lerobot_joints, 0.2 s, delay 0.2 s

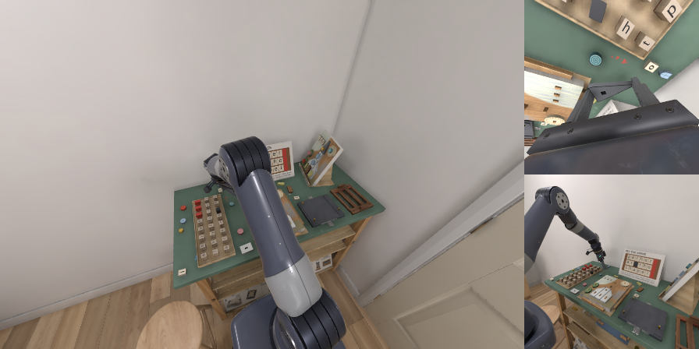R joints -11 52 67 -19 52 -113, 647 58 72, 22 -22 -95, 71 70 0, 71. Torso joints 517. Base. Camera 21 124 702, 71 -27 -65, -35 -94 0
{"j1.pos": -11.2, "j2.pos": 51.5, "j3.pos": 67.3, "j4.pos": -19.2, "j5.pos": 52.2, "j6.pos": -112.8, "grip.pos": 65, "t1.pos": 517.4, "forward.pos": 0.0, "left.pos": 0.0, "turn_left.pos": 0.0}

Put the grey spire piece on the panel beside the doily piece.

{"j1.pos": -6.3, "j2.pos": 48.7, "j3.pos": 72.6, "j4.pos": -21.2, "j5.pos": 53.9, "j6.pos": -99.9, "grip.pos": 56, "t1.pos": 517.4, "forward.pos": 0.2, "left.pos": -0.2, "turn_left.pos": 0.0}
